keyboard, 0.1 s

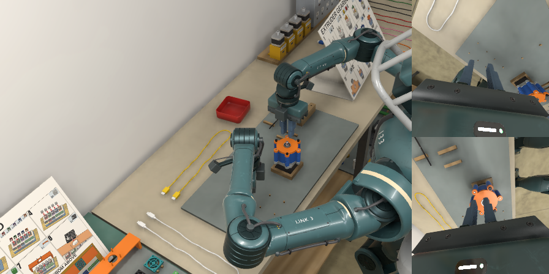R 144 1039 1128, 1 100 0, 77 0 -64, 15. L 11 1049 893, 0 100 0, 12 0 99, 29. Base. Camera 1193, -7 68 73, 99 10 0

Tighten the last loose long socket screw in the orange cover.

R> d3 r1 q12
